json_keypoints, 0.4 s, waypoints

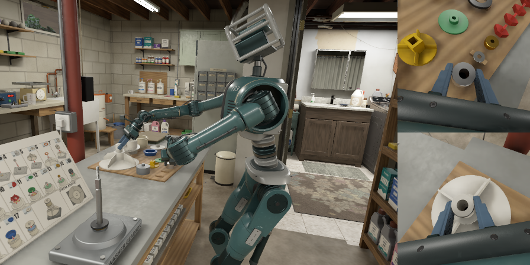R 681 -227 106, 57 30 -77, 47 -88 0, 35. L 401 -191 35, 16 -68 -71, -97 -23 0, 38. Base. Camera 267 1092 507, -1 -97 -22, -100 0 5
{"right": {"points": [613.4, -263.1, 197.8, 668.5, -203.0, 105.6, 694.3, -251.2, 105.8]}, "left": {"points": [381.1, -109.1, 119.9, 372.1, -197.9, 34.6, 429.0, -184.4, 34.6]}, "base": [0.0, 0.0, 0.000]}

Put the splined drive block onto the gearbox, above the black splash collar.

{"right": {"points": [613.1, -263.1, 226.6, 676.4, -217.4, 134.9, 685.9, -235.0, 134.9]}, "left": {"points": [383.1, -105.3, 150.2, 392.8, -189.8, 65.0, 412.6, -185.1, 65.0]}, "base": [-0.1, -0.6, -0.001]}
